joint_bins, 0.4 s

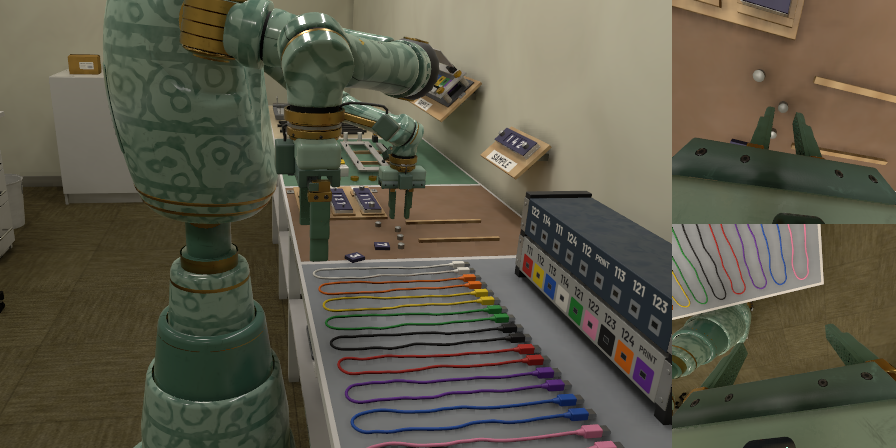R joints 83 15 89 118 56 122 6, 160 -580 289, 0 0 -100, 0 -100 0, 110. L joints 52 25 -72 76 83 -95 -14, 471 158 49, 0 0 -100, 100 -1 0, 27. Torso joints 434. Base. Camera 74 -1277 557, 15 93 -34, 99 -15 3

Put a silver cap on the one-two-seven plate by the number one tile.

128 128 128 128 128 128 128 255 126 125 128 122 125 133 124 63 128 128 128 128
